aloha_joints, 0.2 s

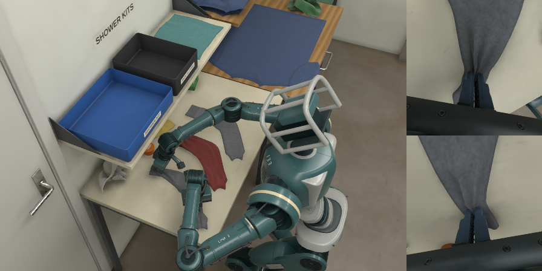R joints 88 -8 -92 53 -101 81 -118, 562 88 796, 22 1 -98, -1 100 1, 4. L joints 72 56 -74 129 -97 97 -163, 344 197 794, -1 0 -100, -82 -57 0, 4. Torso joints 244. Base. Camera -55 982 2255, 28 -59 -76, -91 -41 -1
[1.264, 0.970, -1.293, 2.256, -1.684, 1.697, -2.851, 0.04, 1.540, -0.136, -1.598, 0.928, -1.770, 1.418, -2.063, 0.04, 0.244, 0.000, 0.000, 0.000]

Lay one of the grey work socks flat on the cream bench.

[1.283, 0.968, -1.278, 2.259, -1.652, 1.718, -2.845, 0.04, 1.557, -0.126, -1.594, 0.957, -1.769, 1.427, -2.046, 0.04, 0.244, 0.000, 0.000, 0.000]
